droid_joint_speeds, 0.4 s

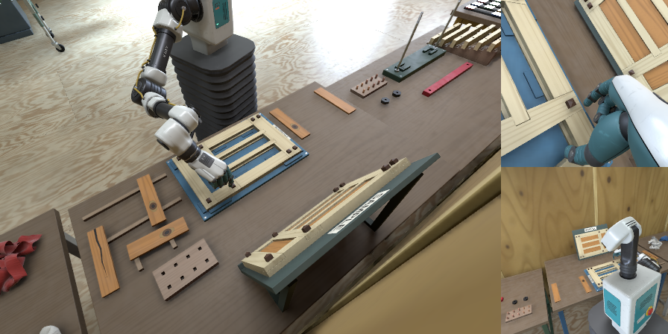R joints 23 55 84 68 -72 -24, 505 -519 891, 0 0 -100, 95 32 0, 43, tips 15 7 124, 15 86 126, 6 44 74, -10 40 66, -21 39 59. Torso joints 317. Base. Camera 913 -788 1560, -43 44 -79, 77 63 -6

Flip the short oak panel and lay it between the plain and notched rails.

[0.31, -0.01, -0.69, -0.48, 0.20, 0.44, 0.55, 0.000, 0.000, 0.000, 0.000, 0.000, 0.000, 0.000, 0.000, 0.000, 0.000, 0.000, 0.000, 0.000, 0.000, 0.000, 0.000, 0.000, 0.000, 0.000]
